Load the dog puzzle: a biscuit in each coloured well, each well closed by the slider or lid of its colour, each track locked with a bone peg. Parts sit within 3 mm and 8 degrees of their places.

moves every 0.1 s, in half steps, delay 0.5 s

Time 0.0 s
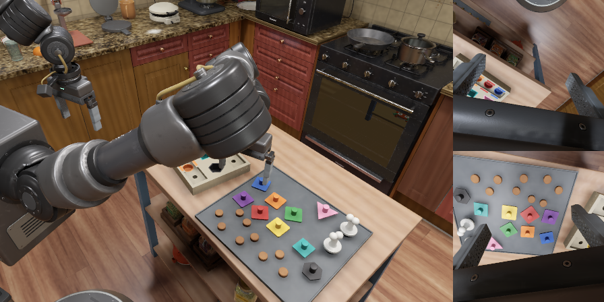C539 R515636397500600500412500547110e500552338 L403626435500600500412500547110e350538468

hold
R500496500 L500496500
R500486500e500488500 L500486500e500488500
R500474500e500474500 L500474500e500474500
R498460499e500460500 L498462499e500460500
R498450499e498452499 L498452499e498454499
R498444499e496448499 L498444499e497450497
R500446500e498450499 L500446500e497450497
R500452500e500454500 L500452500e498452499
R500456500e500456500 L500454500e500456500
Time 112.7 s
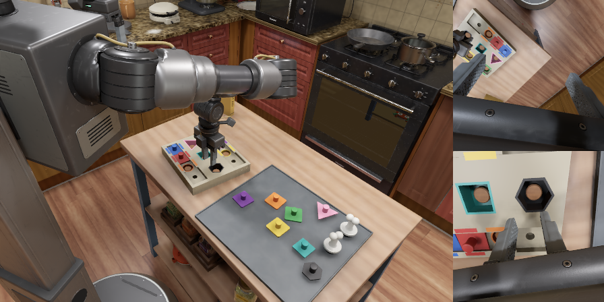C539 R495686463500600500567500426032e538589430 L419585465500600500408500539110e365496494

R595500445
R595498445
R596498443
R591502446
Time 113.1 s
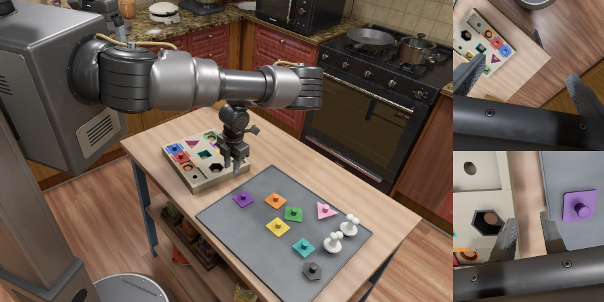C539 R515686452500600500567500426032e547584412 L420585465500600500408500539110e365496494

R581504451
R559510466
R536520481
R514522493
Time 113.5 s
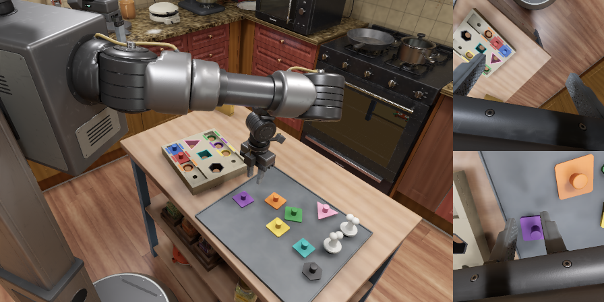C539 R534686441500600500567500426032e552580395 L419585465500600500408500539110e365496494

hold
hold
hold
hold
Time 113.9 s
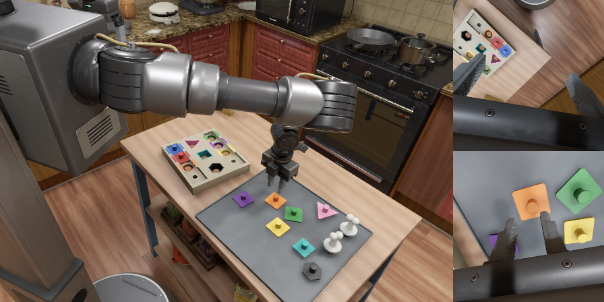C539 R547688433500600500567500426032e553580386 L420585465500600500408500539110e365496494

R500520500
R500538500e497516520
R500544500
R499534502
R500520500
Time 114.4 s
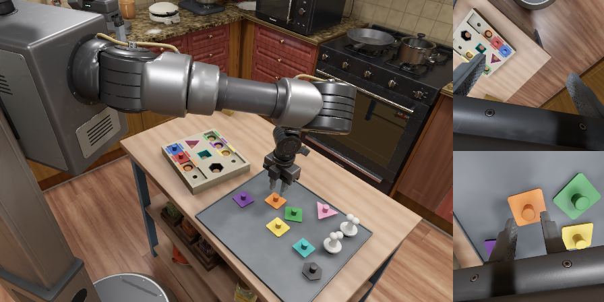C539 R547690433500600500567500426032e553580387 L419585465500600500408500539110e365496494

hold
hold
hold
hold
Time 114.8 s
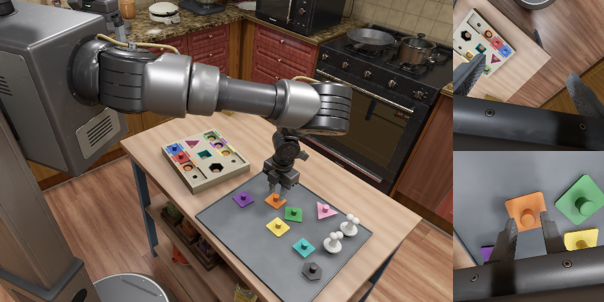C539 R548696433500600500567500426032e552584390 L419585465500600500408500539110e365497493

R500500500500500500468
hold
hold
hold
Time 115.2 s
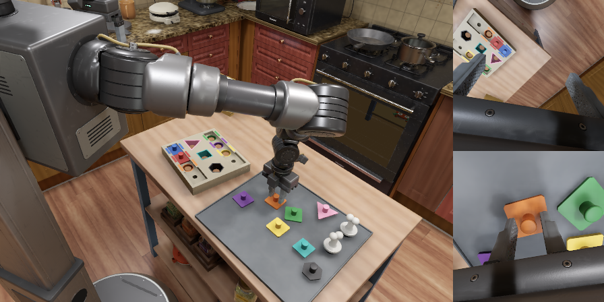C539 R547698433500600500567500426032e552584390 L419585465500600500408500539110e365496494

hold
hold
hold
hold
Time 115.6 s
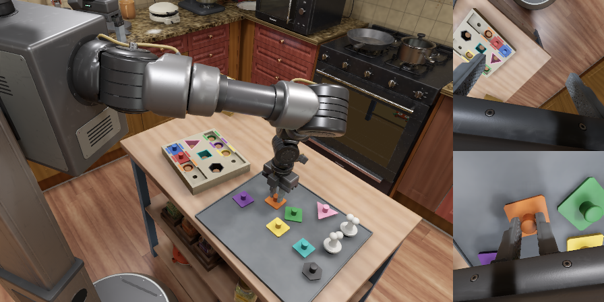C539 R548698433500600500567500426019e552584390 L419585465500600500408500539110e365497494

R493480502
R482460506
R454446517500504500500
R423448525500508500500
R401462536500510500500
R390478541500510500500
R385492542498510501500e485516581
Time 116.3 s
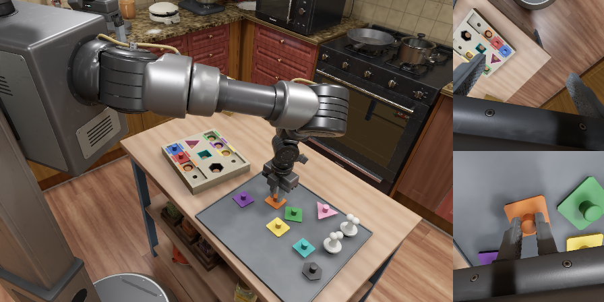C539 R547696433500600500567500426019e552583389 L420585465500600500408500539110e365497494

R383498541498510501500e478522591
R385500542500510500500e470524598
R384500540500508500500e464528598
R384500540500508500500e454528604
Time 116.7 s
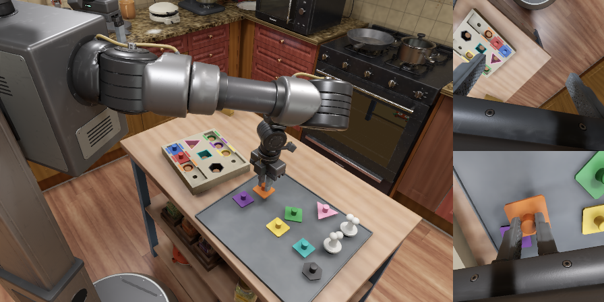C539 R531687439500600501563500423019e552582395 L419585465500600500408500539110e365497493

R386502540499510502500e446530602
R393504538500510500500e444530595
R407506531500510500500e443526582
R432510523500508500500
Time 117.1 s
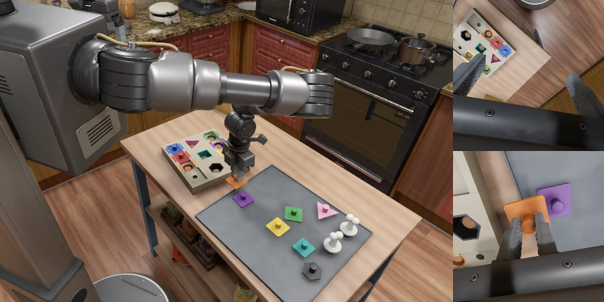C539 R508687447500600500558500418019e546587414 L420585465500600500408500539110e365496494

R457512515500508500500
R480510507
hold
hold
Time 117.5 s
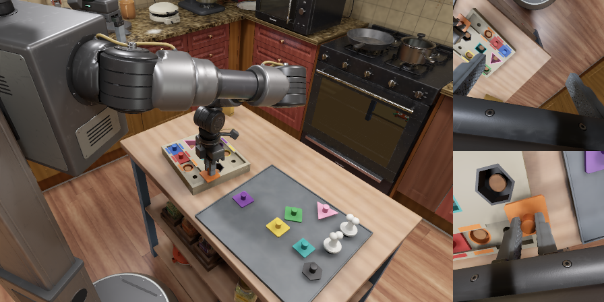C539 R486687454500600500553500415019e535593433 L419585465500600500408500539110e365496494

hold
hold
R500502500
R500506500
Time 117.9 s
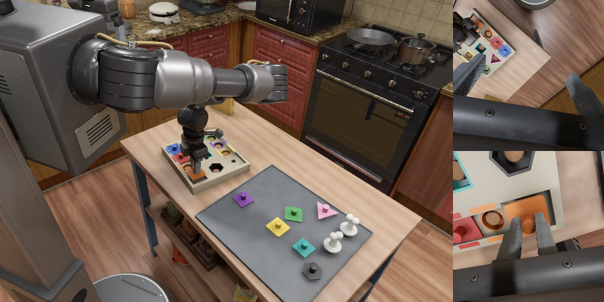C539 R478689457500600500549500413019e530595438 L419585465500600500408500539110e365496494

R500510500
R500510500
R500510500
R500512500
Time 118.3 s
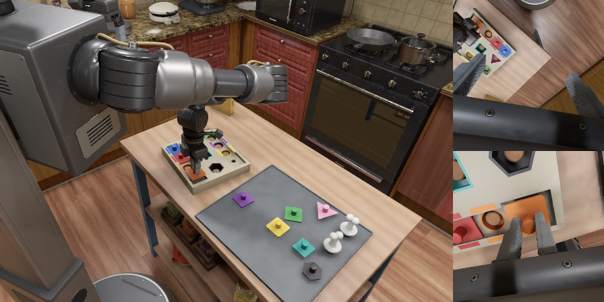C539 R478689457500600500549500413019e530595437 L419585465500600500408500539110e365496494

R500512500
R500512500
R500508500
hold
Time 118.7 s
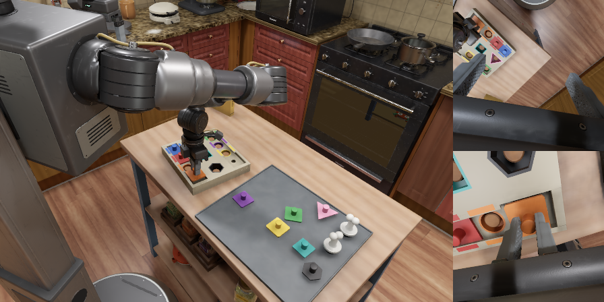C539 R478691457500600500549500413019e530596437 L419585465500600500408500539110e365496494

hold
R498500499
hold
hold
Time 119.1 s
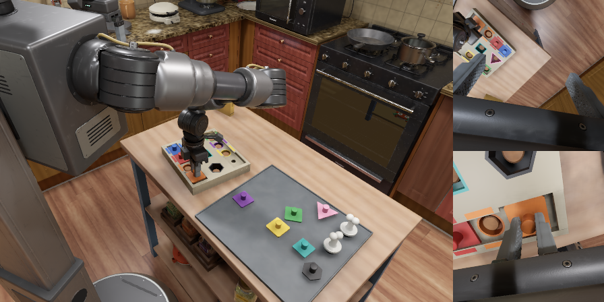C539 R478694457500600500549500413019e529598437 L419585465500600500408500539110e365496494

R496500509
R489500520
R479498534
R472498544
R471498546
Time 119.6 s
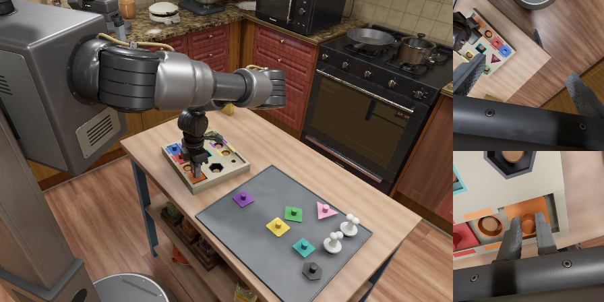C539 R478694457500600500549500413019e529598437 L419585465500600500408500539110e365496494

R475500541
R482500530
R487500519
R493500511
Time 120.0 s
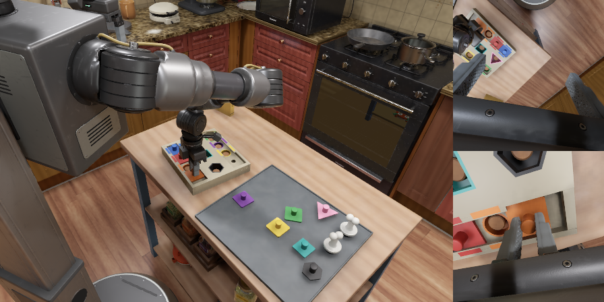C539 R475694461500600500549500413019e525598441 L420585465500600500408500539110e365496494

hold
hold
hold
R500498500500500500513
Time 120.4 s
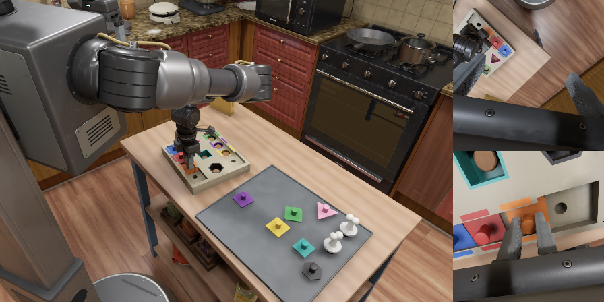C539 R471694469500600500549500413019e520599446 L419585465500600500408500539110e365496494

hold
hold
hold
hold
R500498500
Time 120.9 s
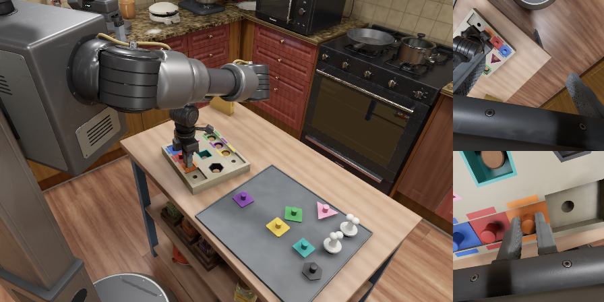C539 R470694470500600500549500413019e520599447 L419585465500600500408500539110e365496494

R501486498
R501468498
R520460489500502500500
R551466470500506500500e551466464
R581480451500510500500
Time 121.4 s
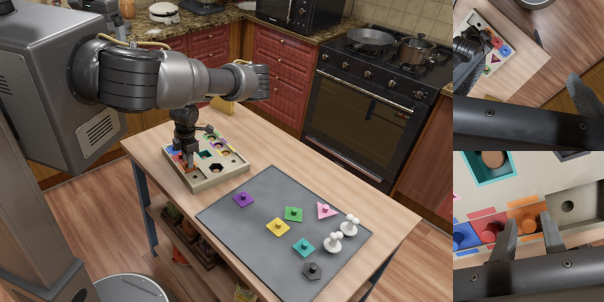C539 R470694470500600500549500413032e520599447 L419585465500600500408500539110e365496494

R598490443500510500500
R601498440500510500500
R603500438500510500500
R603500440500512500500
